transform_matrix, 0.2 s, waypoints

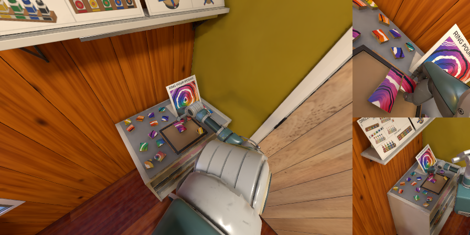R 390 -525 910, -1 -9 -100, 95 -30 2, 26, tips 15 19 125, 14 73 125, 7 45 63, -10 43 56, -22 42 50. Base. Head -53 49. Camera 98 -68 1556, 40 -52 -76, -80 -60 0
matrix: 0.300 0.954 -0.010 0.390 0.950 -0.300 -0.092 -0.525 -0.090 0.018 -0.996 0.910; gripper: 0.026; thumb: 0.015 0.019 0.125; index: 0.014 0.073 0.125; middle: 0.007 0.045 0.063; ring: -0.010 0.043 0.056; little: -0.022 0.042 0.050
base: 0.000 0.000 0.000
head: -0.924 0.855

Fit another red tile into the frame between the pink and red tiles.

matrix: 0.300 0.954 -0.010 0.390 0.950 -0.300 -0.084 -0.525 -0.084 0.016 -0.996 0.908; gripper: 0.010; thumb: 0.016 0.028 0.123; index: 0.016 0.064 0.124; ring: -0.010 0.044 0.055; little: -0.021 0.042 0.050
head: -0.923 0.853
